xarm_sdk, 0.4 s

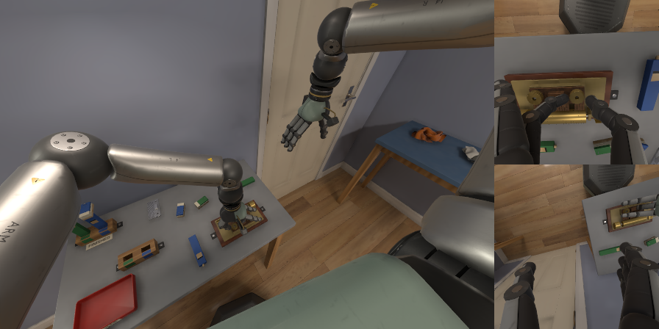R 501 -379 350, 0 0 -100, 0 100 0, 126, tips 0 -75 145, 23 74 147, 0 74 147, -23 74 147. L 417 -78 69, 0 0 -100, -7 100 0, 25, tips 0 23 145, 23 -99 133, 0 -20 147, -23 -99 133. Base. Camera 131 -30 698, 66 -24 -71, -34 -94 0
right.set_servo_cartesian([501.5, -379.1, 349.8, 179.9, -0.1, -180.0])
right.set_gripper_position(850)
right.move_thumb(0.0, -75.3, 145.1)
right.move_index(23.0, 73.6, 146.7)
right.move_middle(0.0, 73.6, 146.7)
right.move_ring(-23.0, 73.6, 146.7)
left.set_servo_cartesian([417.0, -78.4, 69.2, 179.8, 0.0, -176.0])
left.set_gripper_position(172)
left.move_thumb(0.0, 23.1, 145.2)
left.move_index(23.0, -98.7, 132.6)
left.move_middle(0.0, -20.1, 146.5)
left.move_ring(-23.0, -98.7, 132.6)
base.move(0.0, 0.0, 0.0)

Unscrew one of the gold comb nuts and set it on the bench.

right.set_servo_cartesian([501.8, -379.4, 350.5, 179.9, -0.1, -180.0])
left.set_servo_cartesian([417.2, -78.4, 66.6, 179.8, -0.1, -226.3])
left.set_gripper_position(165)
left.move_thumb(0.0, 22.8, 145.1)
left.move_index(23.0, -102.9, 128.5)
left.move_middle(0.0, -20.8, 146.9)
left.move_ring(-23.0, -102.9, 128.5)
base.move(0.1, -0.2, 0.0)
